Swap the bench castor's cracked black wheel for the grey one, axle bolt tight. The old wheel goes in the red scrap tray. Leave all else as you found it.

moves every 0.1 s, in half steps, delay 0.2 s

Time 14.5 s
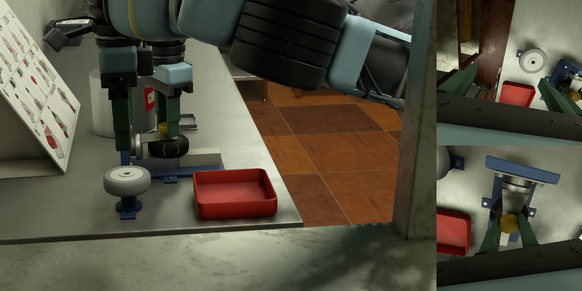C521 R478592513500600500444500583031e516540579 L467572457500600500490500600110e517526400

R500500500500500500510
hold
hold
hold
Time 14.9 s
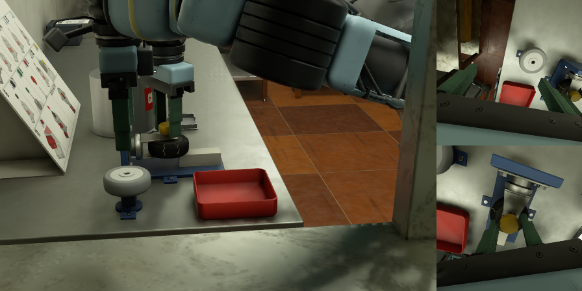C521 R478592513500600500442500581041e516540579 L467572457500600500490500600110e517526400

R500500500500504500500
R500500500500538500500
R500500500500582500500
R501500498500606500500
R500500500500612500500e504484500
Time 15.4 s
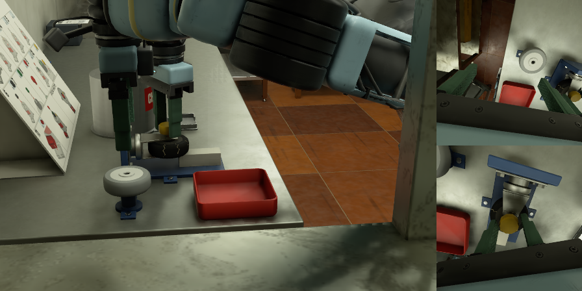C521 R478592513500600500451500587041e516540579 L467572457500600500490500600110e517526400

R502500501500614500500
R500498500497614501500
R500500500498614499500
R499500502498614499500
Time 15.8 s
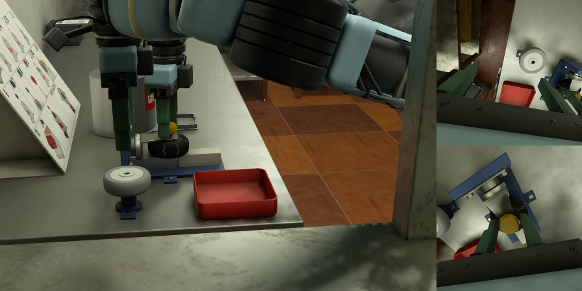C521 R478592513500600500529500596041e517537579 L467572457500600500490500600110e517526400

R500500500500612500500e504484497
R500500500500612500500
R500500500500614500500
R500500500498614499500e505480496
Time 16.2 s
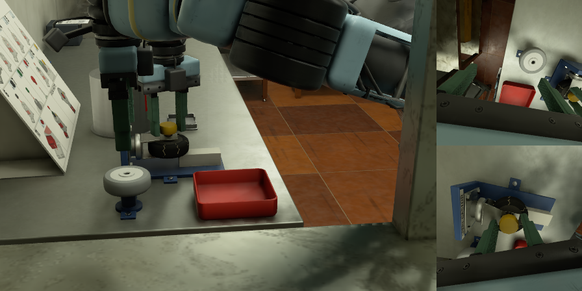C521 R478592513500600500591500542041e517535579 L467572457500600500490500600110e517526400

R500498500497612501500
R500500500500614500500
R500500500500614500500
R500500500500612500500
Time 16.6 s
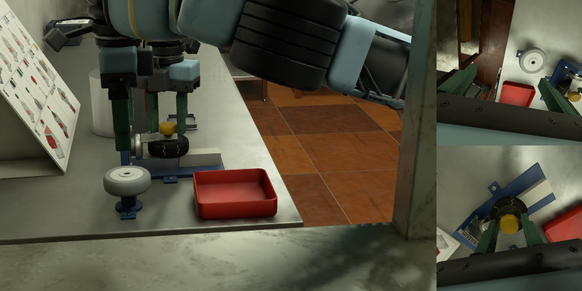C521 R478592513500600500592500461041e518531578 L467572457500600500490500600110e517526400

R500500500498612499500e507476495
R500500500498614499500
R500500500500614500500
R500502500500612500500
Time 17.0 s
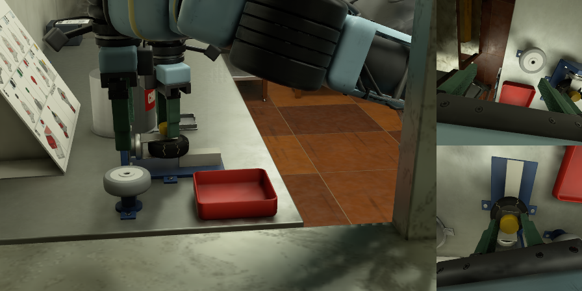C521 R478592513500600500533500406041e519527577 L467572457500600500490500600110e517526400

R500500500500612500500
R500498500500614500500e509476489
R500500500500614500500
R500500500499610502500
